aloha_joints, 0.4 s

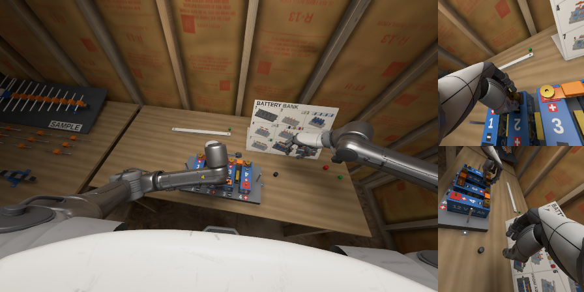R joints 24 77 -46 126 70 -41 -5, 505 -301 193, 1 0 -100, 55 83 1, 29, tips 15 28 134, 26 73 135, 7 73 135, -11 44 71. L joints 28 23 -68 117 -3 -105 91, 495 56 127, 0 0 -100, -95 -31 0, 20, tips 15 -32 135, 26 -68 136, 7 -67 136, -11 -44 71. Torso joints 923. Base. Head 5 55. Camera 126 5 761, 57 5 -82, 9 -100 0
[0.493, 0.408, -1.178, 2.043, -0.049, -1.841, 1.596, 0.19, 0.015, -0.032, 0.135, 0.026, -0.068, 0.136, 0.007, -0.067, 0.136, -0.011, -0.044, 0.071, 0.418, 1.338, -0.809, 2.206, 1.216, -0.719, -0.084, 0.28, 0.015, 0.028, 0.134, 0.026, 0.073, 0.135, 0.007, 0.073, 0.135, -0.011, 0.044, 0.071, 0.923, 0.000, 0.000, 0.000, 0.093, 0.961]

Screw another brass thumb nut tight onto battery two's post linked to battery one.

[0.515, 0.490, -1.208, 2.087, -0.001, -1.695, 1.467, 0.00, 0.022, -0.077, 0.112, 0.022, -0.047, 0.127, 0.006, -0.046, 0.125, -0.011, -0.044, 0.067, 0.420, 1.336, -0.810, 2.205, 1.215, -0.721, -0.082, 0.27, 0.015, 0.028, 0.134, 0.026, 0.073, 0.136, 0.006, 0.074, 0.135, -0.011, 0.044, 0.070, 0.923, 0.000, 0.000, 0.000, 0.095, 0.961]
